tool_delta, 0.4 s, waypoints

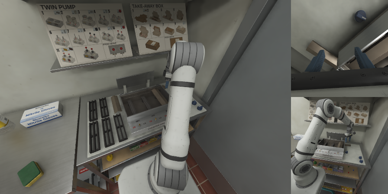R 177 488 677, -2 100 3, -29 3 -96, 70. Base. Camera 1542, 0 68 73, 100 0 0

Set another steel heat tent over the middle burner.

R463448568503499440500 B500500500
